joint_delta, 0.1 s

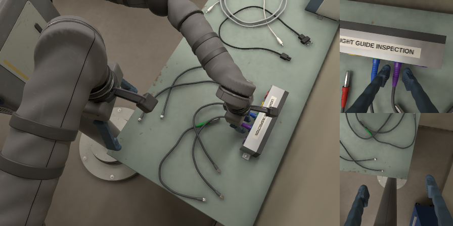R joints 111 40 -78 116 -112 132 -146, 392 -139 327, 0 0 -100, 0 -100 0, 124. L joints 84 3 -94 52 -131 86 -171, 713 -1 39, 28 1 -96, -31 -95 -10, 27. Camera 570 -287 829, -13 33 -93, 98 21 -7

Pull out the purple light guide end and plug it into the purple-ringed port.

L499501500502499498503500
